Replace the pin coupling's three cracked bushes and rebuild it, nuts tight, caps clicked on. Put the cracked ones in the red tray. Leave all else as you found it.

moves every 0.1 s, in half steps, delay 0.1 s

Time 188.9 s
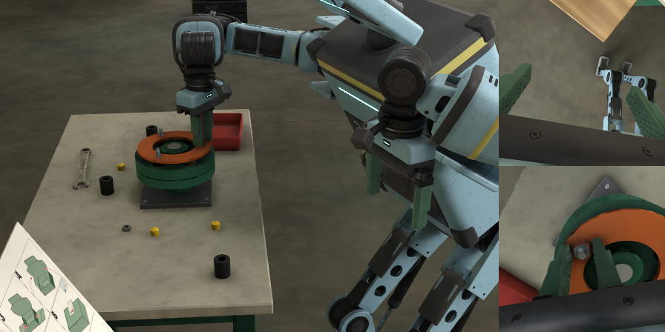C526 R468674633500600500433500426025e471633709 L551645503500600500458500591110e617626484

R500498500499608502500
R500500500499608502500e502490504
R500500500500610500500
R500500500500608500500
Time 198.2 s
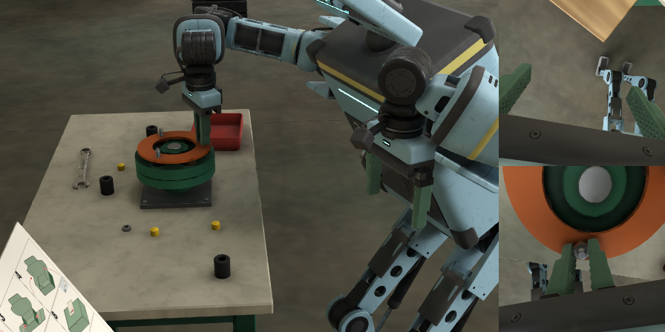C526 R468674633500600500447500585016e471629709 L551645503500600500458500591110e617626484

R500500500501392498500
R500500500501392498500e498504499
R500500500501392498500
R500500500501392498500
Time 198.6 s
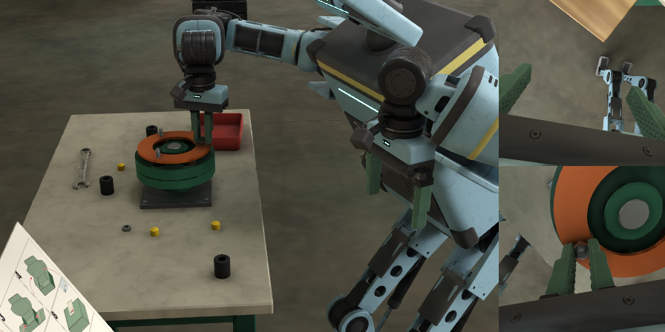C526 R468674633500600500402500521016e471630709 L551645503500600500458500591110e617626484

R500500500501392498500
R500500500501392498500e498506499
R500500500501392498500
R500500500501392498500
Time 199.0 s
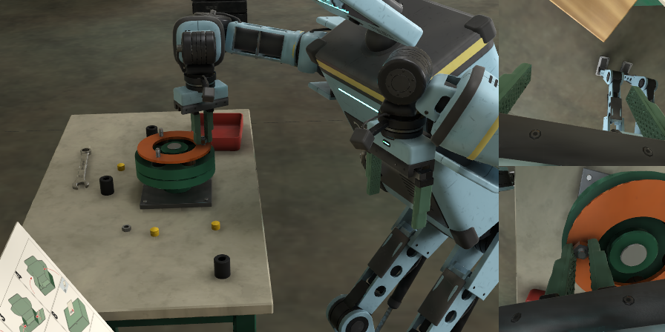C526 R468674633500600500417500445016e471632709 L551645503500600500458500591110e617626484

R500500500501392498500e498506499
R500500500501392498500
R500500500501394498500e500500497
R500500500501392498500
